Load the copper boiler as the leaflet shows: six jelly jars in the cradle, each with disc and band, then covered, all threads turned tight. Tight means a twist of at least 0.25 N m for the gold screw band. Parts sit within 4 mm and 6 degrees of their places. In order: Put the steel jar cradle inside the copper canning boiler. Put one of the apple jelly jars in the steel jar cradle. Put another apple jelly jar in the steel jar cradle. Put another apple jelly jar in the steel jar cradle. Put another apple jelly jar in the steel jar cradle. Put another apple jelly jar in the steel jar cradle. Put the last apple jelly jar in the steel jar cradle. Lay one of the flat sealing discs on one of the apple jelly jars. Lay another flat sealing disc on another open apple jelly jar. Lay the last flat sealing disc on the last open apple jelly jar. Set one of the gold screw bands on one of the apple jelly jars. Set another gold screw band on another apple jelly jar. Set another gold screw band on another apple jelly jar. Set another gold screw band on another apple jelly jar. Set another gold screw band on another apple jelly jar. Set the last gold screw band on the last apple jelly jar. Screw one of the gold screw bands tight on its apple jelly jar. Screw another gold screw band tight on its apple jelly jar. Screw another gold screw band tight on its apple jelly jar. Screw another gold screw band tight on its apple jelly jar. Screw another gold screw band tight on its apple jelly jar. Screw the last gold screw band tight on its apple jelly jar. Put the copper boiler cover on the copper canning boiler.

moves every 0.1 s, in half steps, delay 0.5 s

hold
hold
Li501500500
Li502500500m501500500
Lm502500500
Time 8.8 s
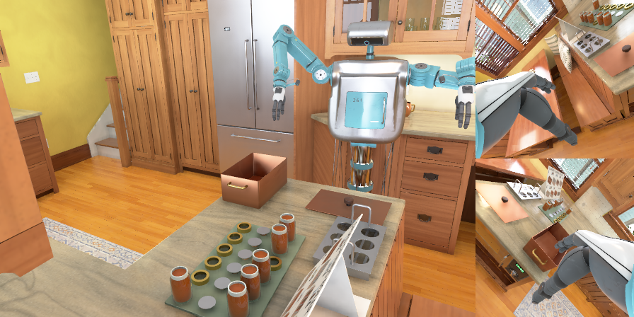C521 R548609687500600500465500406096t515488623i521606624m504606625e562519768 L715600592500600500535500594096t515512623i524395624m506394625e779580653

hold
hold
Li501500500
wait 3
L496502502502500504500
L488504504504500508500
L480504508508498514500
L474506511512498520500
L466506515513496526500
L460504517517494532500
L454502521523492538500
L450498523527490545500
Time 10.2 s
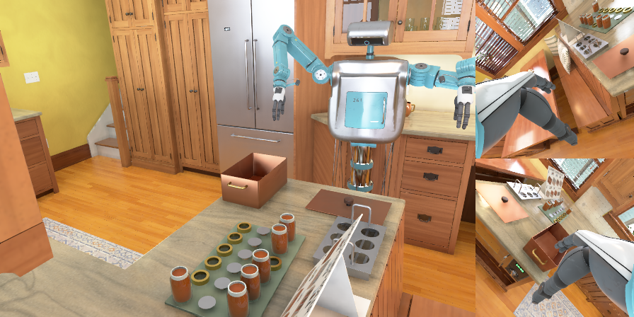C521 R548609687500600500465500406096t515488623i521606624m504606625e562519768 L713601593496600502534499594096t515512623i524395624m506394625e779580653

L446492525533488551500
L444484525537486555500
L446474523543484559500
L448464521551480563500
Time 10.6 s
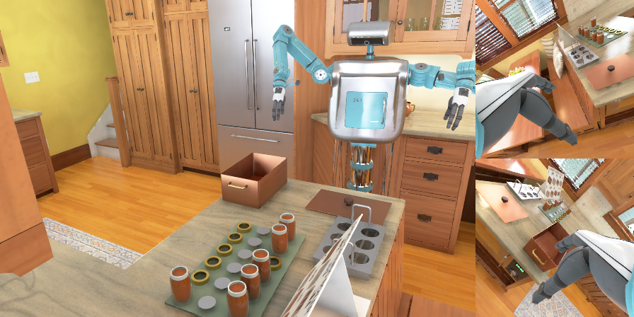C521 R548609687500600500465500406096t515488623i521606624m504606625e562519768 L704602597472595515531494595096t515512623i524395624m506394625e779582654

L454454515559478567500
L464444505565474569500
L476436492571472571500
L490432478579470576500
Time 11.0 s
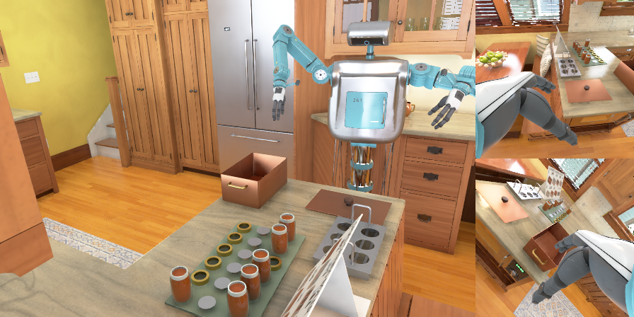C521 R548609687500600500465500406096t515488623i521606624m504606625e562519768 L692598603442575531527482595096t515512623i524395624m506394625e780584655

L509434460587468578500
L529440443592466580500
L551450427598466582500
L572470413604466586500
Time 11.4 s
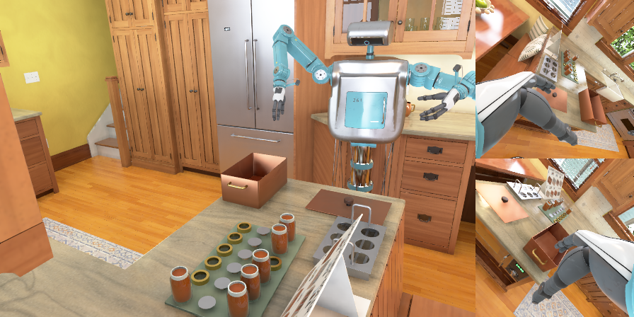C521 R548609687500600500465500406096t515488623i521606624m504606625e562519768 L682586605411522540526454585096t515512623i524395624m506394625e780588656

L592496404608466588500
L608524398610466590500
L622556400612464594500
L626580412610464596500
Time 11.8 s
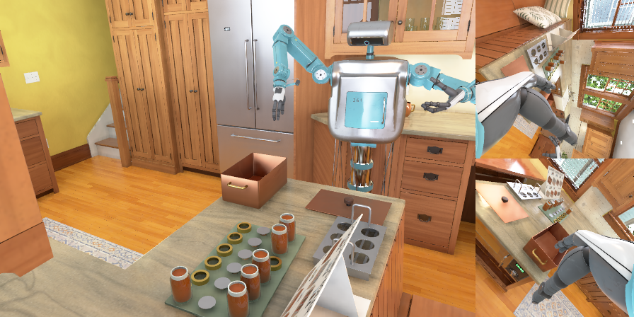C521 R548609687500600500465500406096t515488623i521606624m504606625e562519768 L685570595413452508544428553096t515512623i524395624m506394625e781593660

L623586428604468596500
L611576444592472594500
L601566456584474594500
L589562468578476596500e510482504
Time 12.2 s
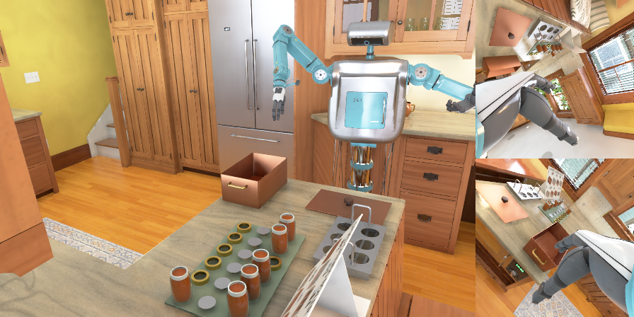C521 R548609687500600500465500406096t515488623i521606624m504606625e562519768 L707570571461431439581442513096t515512623i524395624m506394625e783598665

L580560480574476597500e510484504
L570560491572474599500
L562556499570472599500
L558546505566470597500e508484504
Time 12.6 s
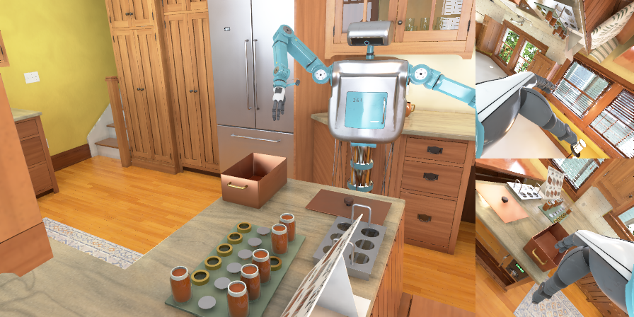C521 R548609687500600500465500406096t515488623i521606624m504606625e562519768 L734589555511484402599500511096t515512623i524395624m506394625e785600669

L556536511562468593500e506488504
L552524517558470591500e506490504
L544514521554472589500
L541508529551476577500e504498506
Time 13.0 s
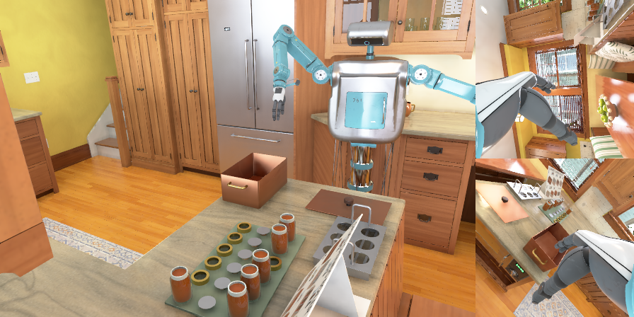C521 R548610687500600500465500406096t515488623i521606624m504606625e562519768 L751604552516549414575551543096t515512623i524395624m506394625e787596670

L551516541541490539500e504506512
L565532551528506497500e504516518
L573540559521516472500e504522522
L577540563517520468500e504522524
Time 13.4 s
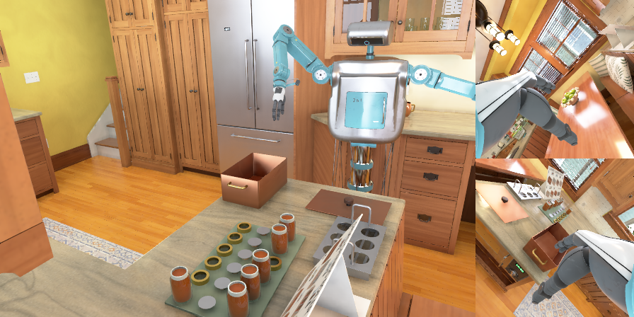C521 R548609687500600500465500406096t515488623i521606624m504606625e562519768 L761612556485583446522556580096t515512623i524395624m506394625e789593671

L575538569517522470500e503520526
L573534575516522474500e503518528
L571532577514522476500e505514528
L568530579514522478500e505512528
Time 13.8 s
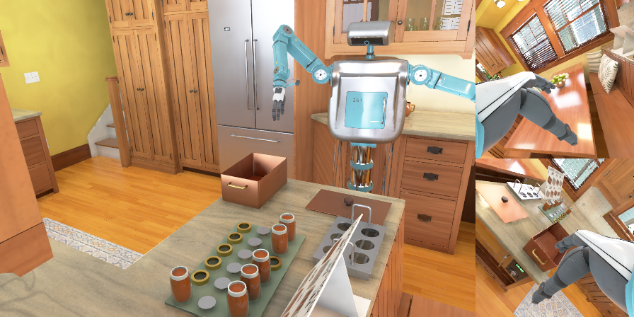C521 R548610687500600500465500406096t515488623i521606624m504606625e562519768 L772617566470590468508536593096t515512623i524395624m506394625e790594673

L564526579514522482500e503510528
L558522579512520484500
L553516577510520486500
L549514575510520488500
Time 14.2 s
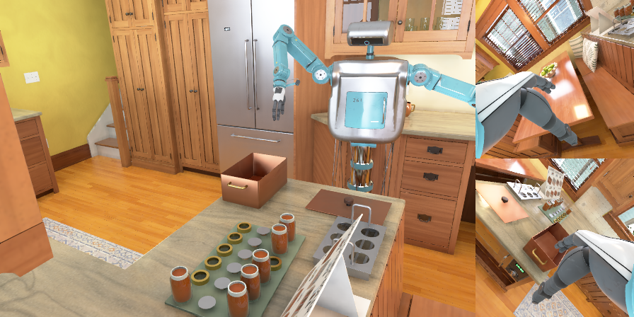C521 R548609687500600500465500406096t515488623i521606624m504606625e562519768 L790626583485597483530521593096t515512623i524395624m506394625e791600680

L543512569508518490500
L539510563506516492500
L533508557506514494500
L527504551506512494500
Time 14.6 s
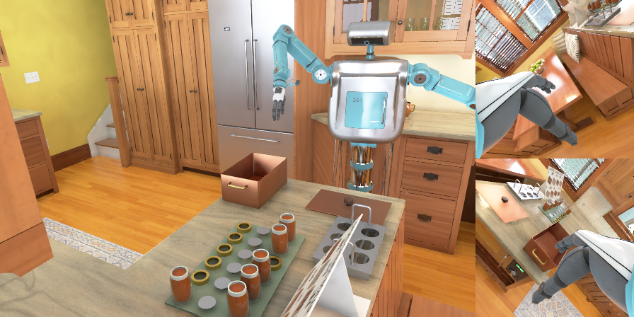C521 R548609687500600500465500406096t515488623i521606624m504606625e562519768 L801630598493599491543511590096t515512623i524395624m506394625e791602685

L521504544504510496500
L517502536504510498500
L513502528504508498500
L510500518
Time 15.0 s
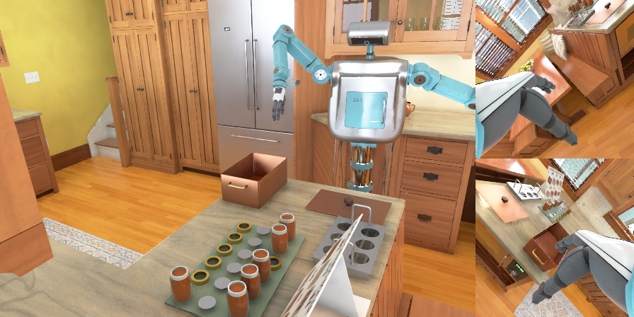C521 R548609687500600500465500406096t515488623i521606624m504606625e562519768 L810632612497600497554504584096t515512623i524395624m506394625e793602691

L506500510500502498500
L502500504
hold
hold
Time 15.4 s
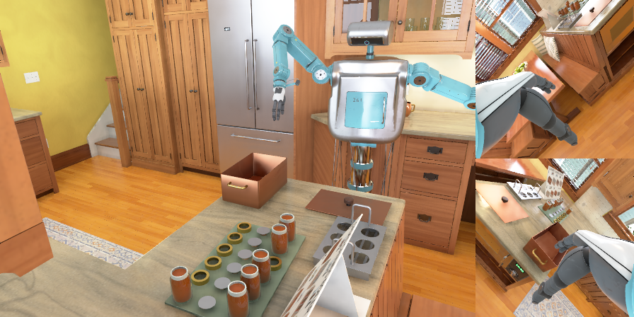C521 R548609687500600500465500406096t515488623i521606624m504606625e562519768 L815633621499600499560501580096t515512623i524395624m506394625e793603694

B500501498
L500500500 B501502493
B502505487
B503508479
B505510471
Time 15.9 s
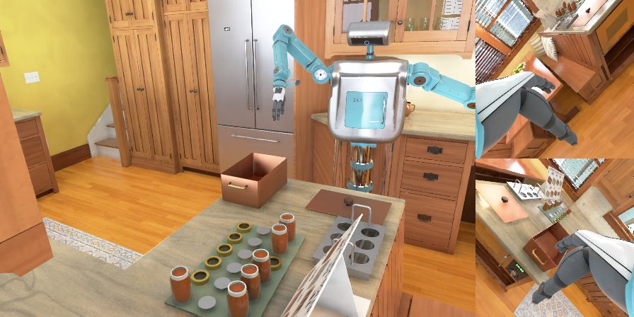C521 R548609687500600500465500406096t515488623i521606624m504606625e562519768 L816633623500600500562500579096t515512623i524395624m506394625e793603695

B506512464
B507515458
B507517452
B508519447
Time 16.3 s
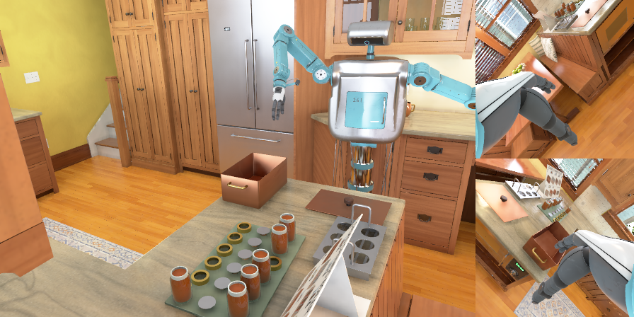C521 R548609689500600500464500407096t515488623i521606624m504606625e564519770 L814633620500600500563500577096t515512623i524395624m506394625e793603692

B510521441
B511522436
B512524431
B512525428
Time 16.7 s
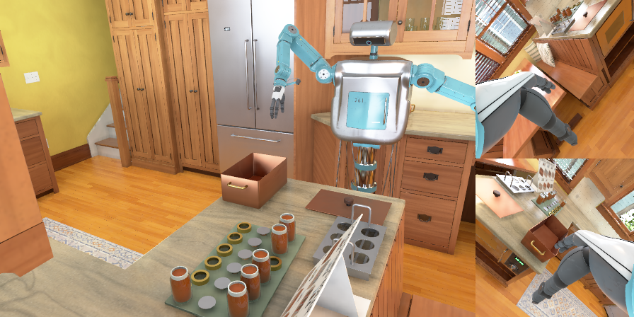C521 R547610698500600500454500411096t515488623i521606624m504606625e572519777 L805633601500600500571500570096t515512623i524395624m506394625e792603675

B513526424
B513527422
B514528419
B514529418
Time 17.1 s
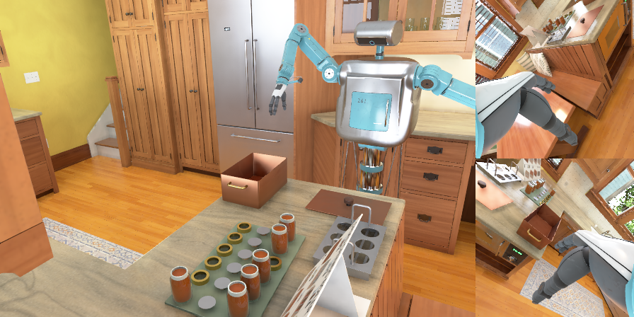C521 R550609716500600500437500422096t515488623i521606624m504606625e593519789 L783633568500600500584500554096t515512623i524395624m506394625e784603639

B514529417
B514528417
B514528418
B514528419
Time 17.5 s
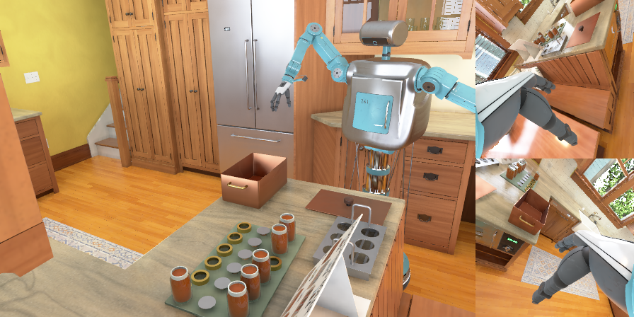C521 R557609732500600500422499437096t515488623i521606624m504606625e610519795 L755633541500600500593500536096t515512623i524395624m506394625e772603614

B514528421
B513527423
B512526426
B512524430
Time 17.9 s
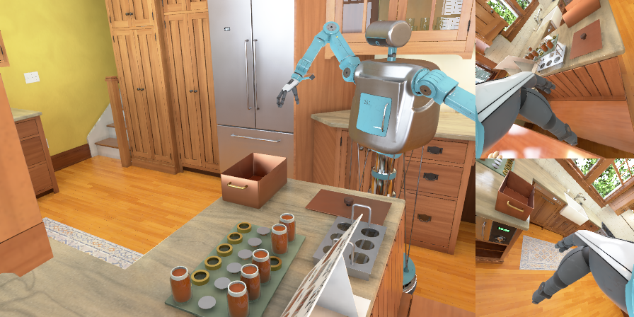C521 R569609751499600500409499459096t515488623i521606624m504606625e637519798 L712633515500600500599500512096t515512623i524395624m506394625e747603582

B511523434
B510521439
B509519444
B508518450
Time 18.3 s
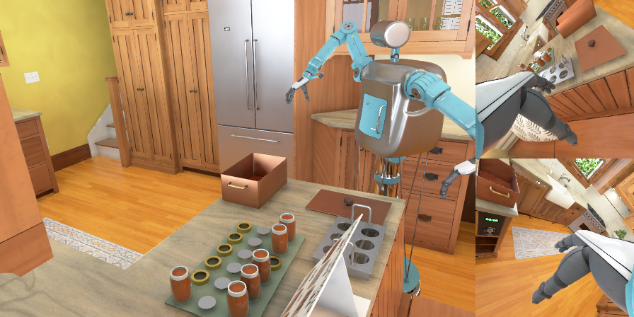C521 R585609765500600500402500482096t515488623i521606624m504606625e662519794 L667633502500600500599500487096t515512623i524395624m506394625e717603558

B507516456
B506513462
B505511469
B504509476
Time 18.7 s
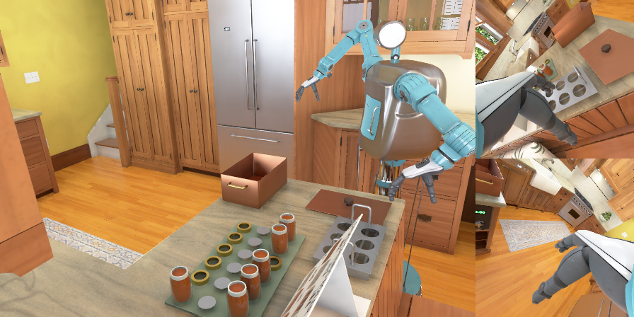C521 R600609773500600500400500502096t515488623i521606624m504606625e682519786 L627633499500600500595500467096t515512623i524395624m506394625e687603544

B503506483
B501503491
hold
hold
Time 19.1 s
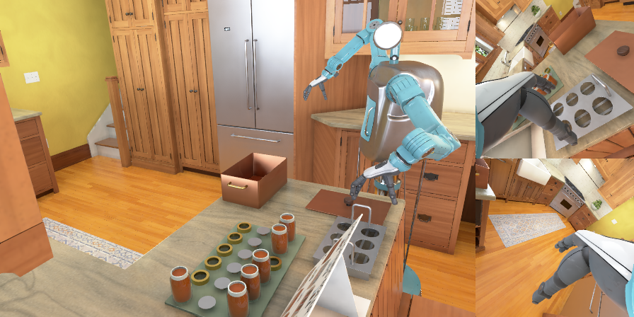C521 R612609777500600500401500516096t515488623i521606624m504606625e694519779 L600633502500600500589500455096t515512623i524395624m506394625e666603538

hold
hold
L498514500t500499500i500504501m500502500
L500528502t500493501i500510501m500507500
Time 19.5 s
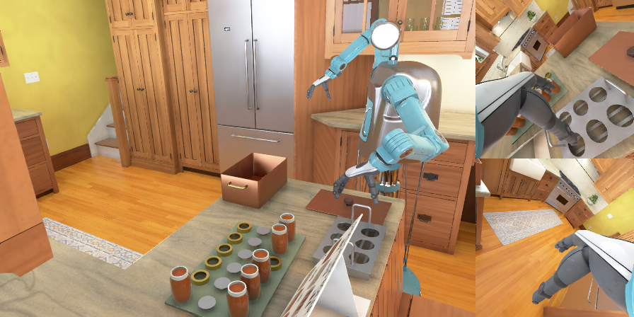C521 R616609778500600500402500521096t515488623i521606624m504606625e698519775 L589633504500600500586500450096t515512623i524395624m506394625e657603536

L500534504t500488501i500514501m500512500
L498534502t500485501i500512500m500512500
L498534502t500487500i500511500m500512500
L498534502t500488500i500511500m500512500
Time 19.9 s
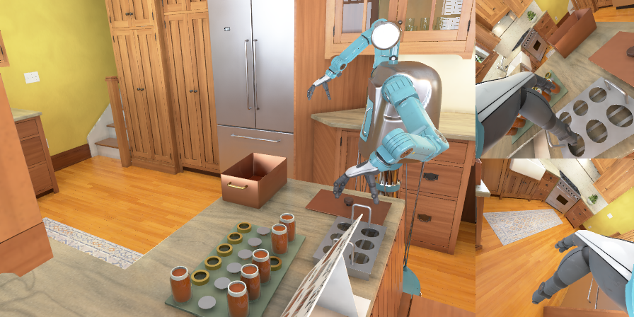C521 R616609778500600500402500521096t515488623i521606624m504606625e698519776 L590633504500600500586500450096t515512623i524395624m506394625e658603536

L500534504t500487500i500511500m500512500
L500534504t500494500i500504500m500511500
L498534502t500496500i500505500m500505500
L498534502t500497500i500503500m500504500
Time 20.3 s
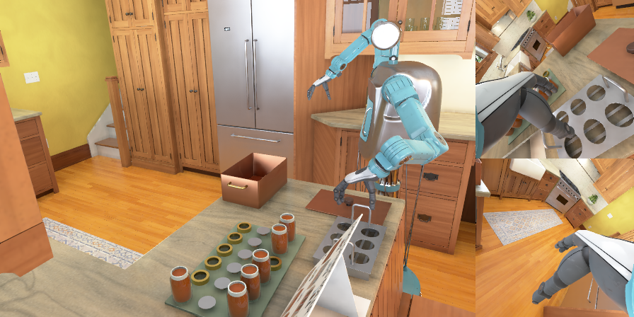C521 R616609778500600500402500521096t515488623i521606624m504606625e698519776 L590639505500600500586500450078t515500624i524409626m506405625e658605537

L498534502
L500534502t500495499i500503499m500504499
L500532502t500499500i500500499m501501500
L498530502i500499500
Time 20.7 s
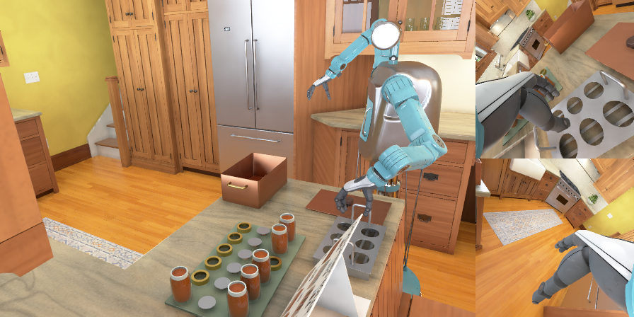C521 R616609778500600500402500521096t515488623i521606624m504606625e698519775 L589646506500600500587500450051t515486624i524421626m506420625e658608539

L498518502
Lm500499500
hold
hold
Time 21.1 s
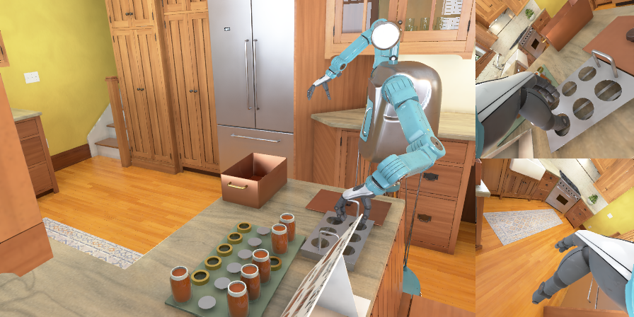C521 R616609778500600500402500521096t515488623i521606624m504606625e698519775 L589653506500600500586500450044t515483624i524424625m506424625e658610540

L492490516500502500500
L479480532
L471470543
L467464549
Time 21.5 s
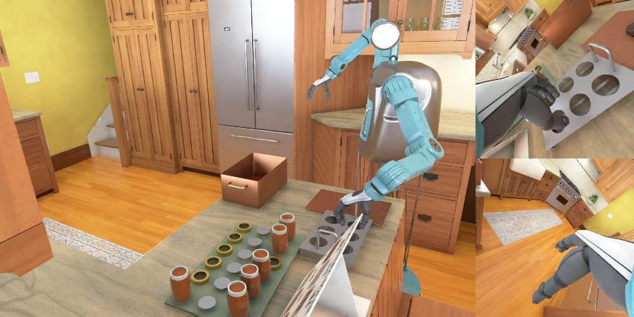C521 R616609778500600500402500521096t515488623i521606624m504606625e698519775 L589657506500600500586500450045t515483624i524423625m507424625e657611541

L471468545502502500500
L477478534
L488490518
L496496506500500500500
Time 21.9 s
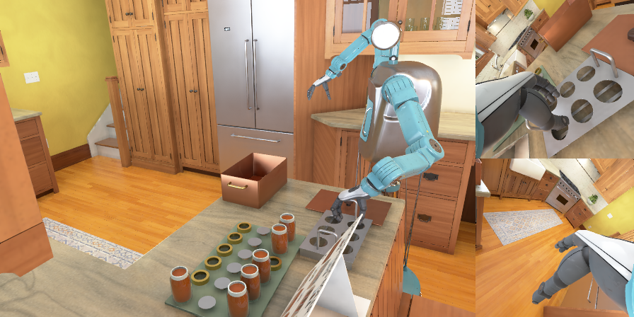C521 R616609778500600500402500521096t515488623i521606624m504606625e698519775 L586655511500600500586500449045t515483624i524423625m507423625e658612541

L500500500
hold
hold
L500526500
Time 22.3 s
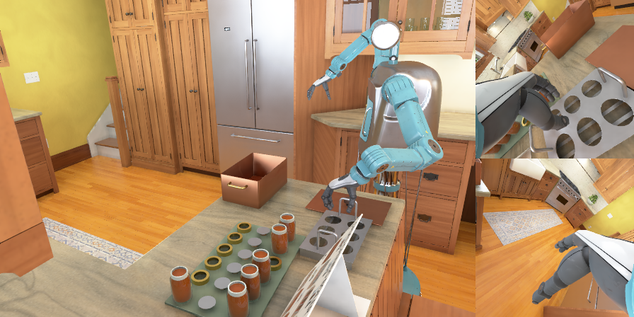C521 R616609778500600500402500521096t515488623i521606624m504606625e698519775 L581649519500600500586500448045t515483624i524423625m507423625e657613542

L502554500
L502576500
L502580500
L502576500
L500566500
